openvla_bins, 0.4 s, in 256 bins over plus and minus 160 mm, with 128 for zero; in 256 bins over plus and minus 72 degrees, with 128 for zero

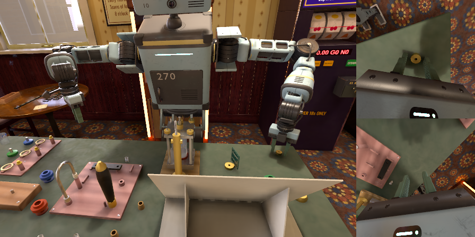R -447 0 860, 5 88 47, -67 -32 67, 34. L 463 149 876, 4 88 47, 80 25 -55, 42. Base. Camera 1346, -5 -88 -47

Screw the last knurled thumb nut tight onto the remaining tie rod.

128 128 128 128 128 128 79 128 129 128 128 128 128 5 128 128 128
